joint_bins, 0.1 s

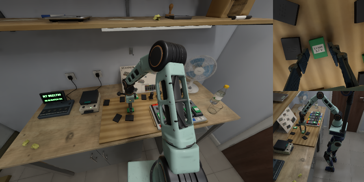R joints -1 41 23 103 -22 41 -61, 499 157 60, 0 0 -100, 99 12 0, 56. Torso joints 419. Base. Camera 4 130 703, 74 -4 -67, -5 -100 0

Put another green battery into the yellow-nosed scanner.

127 129 127 128 128 127 130 55 128 128 128 128
